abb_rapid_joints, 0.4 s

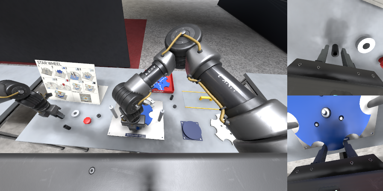R joints 98 -17 -111 117 -65 -3 47, 296 48 95, 0 0 -100, -8 -100 0, 51. L joints 88 75 -117 92 -61 -2 -78, 396 583 20, 0 0 -100, -8 -100 0, 40. Torso joints 785. Base. Head 0 54. Camera 123 0 639, 58 0 -81, 0 -100 0
T_ROB_R: MoveAbsJ [98.5,-16.8,-111.2,117.4,-65.1,-3.3,46.7], vmax, fine, tool0;
T_ROB_R: g_MoveTo 51.4;
T_ROB_L: MoveAbsJ [88.1,74.9,-117.5,92.4,-60.8,-1.6,-77.6], vmax, fine, tool0;
T_ROB_L: g_MoveTo 40.2;
Set_torso [785.3];
Set_base [0.0,0.0,0.0];
Set_head [-0.1,54.3];

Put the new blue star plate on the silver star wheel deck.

T_ROB_R: MoveAbsJ [97.3,-17.3,-112.4,116.7,-65.0,-4.8,46.3], vmax, fine, tool0;
T_ROB_R: g_MoveTo 41.5;
